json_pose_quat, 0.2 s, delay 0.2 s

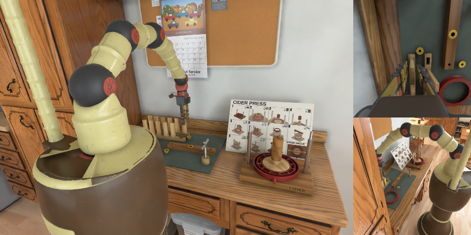R 751 153 118, -1 0 -100, -99 -14 1, 28. Base. Camera -343 -541 699, 76 52 -39, 53 -84 -9
{"arm": {"position": [0.751, 0.153, 0.118], "rotation": [0.005, 0.756, -0.655, -0.005], "gripper": 0.028}, "base": [0.000, 0.000, 0.000]}

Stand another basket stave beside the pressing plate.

{"arm": {"gripper": 0.008}}
